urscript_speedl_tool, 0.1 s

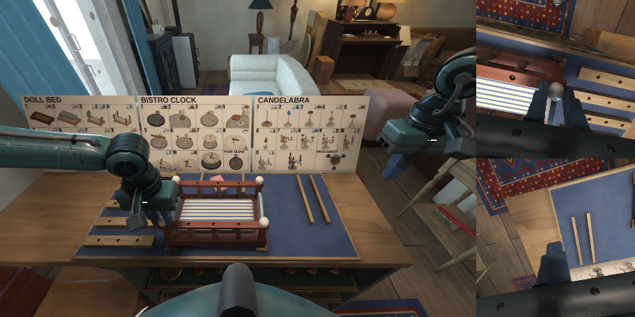R 331 296 287, 0 100 0, -100 0 2, 0. L -186 417 248, 0 100 1, -100 0 0, 21. Base. Head 0 41. Camera 561, 0 66 75, 100 0 0

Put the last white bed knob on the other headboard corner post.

speedl(in_tool([0.000, 0.000, 0.000, 0.00, 0.00, 0.00]), a=5) # right
rq_move(255) # right
speedl(in_tool([-0.004, 0.003, -0.018, 0.00, 0.00, 0.00]), a=5) # left
rq_move(255) # left
set_base([0.000, 0.000, 0.00])
set_head([0.00, 0.00])
